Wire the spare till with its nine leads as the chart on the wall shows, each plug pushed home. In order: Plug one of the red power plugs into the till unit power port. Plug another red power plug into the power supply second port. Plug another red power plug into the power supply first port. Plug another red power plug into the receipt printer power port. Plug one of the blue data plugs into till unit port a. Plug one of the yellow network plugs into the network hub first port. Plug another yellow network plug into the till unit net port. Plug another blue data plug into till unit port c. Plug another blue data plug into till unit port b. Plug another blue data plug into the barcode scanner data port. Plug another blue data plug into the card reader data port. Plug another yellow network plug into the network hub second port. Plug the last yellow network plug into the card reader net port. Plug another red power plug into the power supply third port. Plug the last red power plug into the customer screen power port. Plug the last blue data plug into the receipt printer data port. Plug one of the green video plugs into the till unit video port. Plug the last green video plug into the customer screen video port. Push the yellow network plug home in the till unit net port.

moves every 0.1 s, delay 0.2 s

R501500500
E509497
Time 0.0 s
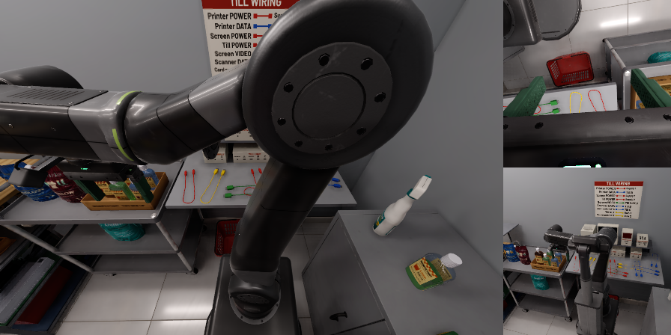C541 R424580312500600500400500504110e512509285 E503541

E532490
E565480
E598471
E623463
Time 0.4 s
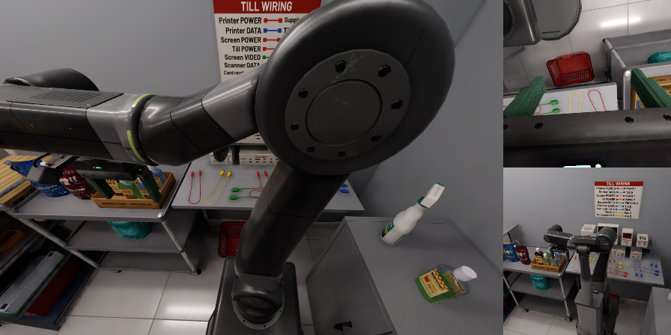C540 R431580317500600500401500511110e516510284 E507540

E635460
E634460
E618465
E590473
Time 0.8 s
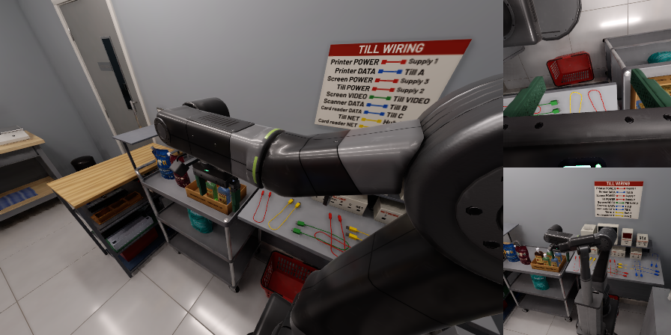C530 R493584339500600500424500565110e545514264 E541530

E554483
hold
hold
hold
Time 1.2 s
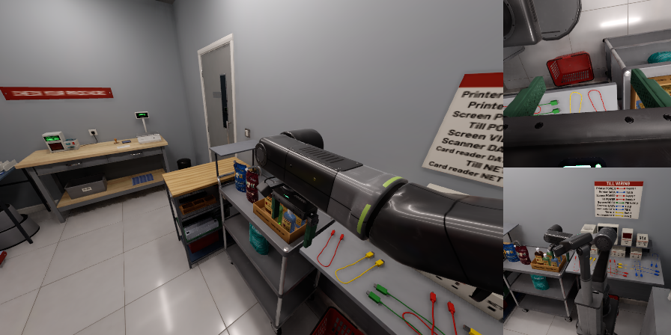C524 R528587336500600500448500585110e554516248 E559524

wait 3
B500500499
B500501493
B501502482
B502502469
